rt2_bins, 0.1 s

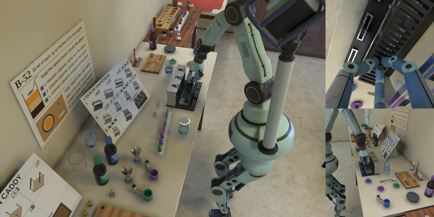R 352 -241 84, 21 5 -98, 98 -3 20, 6, tips 0 -10 146, 10 6 146, -11 6 146. Base. Camera 167 1099 1094, 19 -71 -68, -96 -27 0

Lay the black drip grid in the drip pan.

0 129 127 124 124 126 127 235 128 128 128 128 128 128 128 128 128 128 128 128
